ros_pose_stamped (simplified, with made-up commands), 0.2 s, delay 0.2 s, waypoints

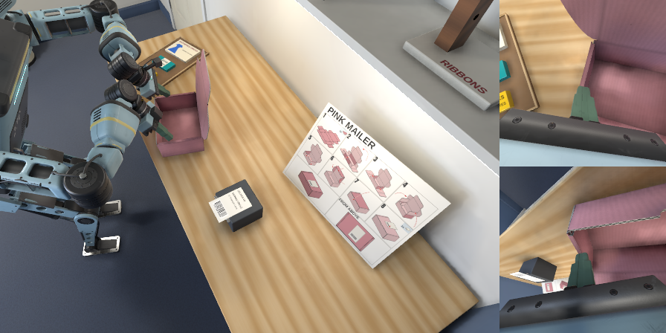R 559 -104 859, 50 -21 -84, 6 98 -20, 0. L 559 110 860, 48 22 -85, 7 -97 -22, 0. Base. Camera 712 -805 1694, 10 53 -84, 98 -19 0
right_pose: {position: {x: 0.5589, y: -0.1039, z: 0.8591}, orientation: {x: 0.003, y: 0.960, z: -0.107, w: 0.259}}
right_gripper: {position: 0.0000}
left_pose: {position: {x: 0.5591, y: 0.1095, z: 0.8602}, orientation: {x: -0.961, y: -0.006, z: -0.253, w: 0.114}}
left_gripper: {position: 0.0000}
base: {forward: 0.0000, left: 0.0000, turn_left: 0.000}

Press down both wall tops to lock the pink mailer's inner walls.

right_pose: {position: {x: 0.5595, y: -0.1031, z: 0.8551}, orientation: {x: 0.004, y: 0.960, z: -0.104, w: 0.261}}
right_gripper: {position: 0.0003}
left_pose: {position: {x: 0.5591, y: 0.1095, z: 0.8502}, orientation: {x: -0.961, y: -0.006, z: -0.254, w: 0.113}}
left_gripper: {position: 0.0003}
base: {forward: 0.0000, left: 0.0005, turn_left: -0.001}
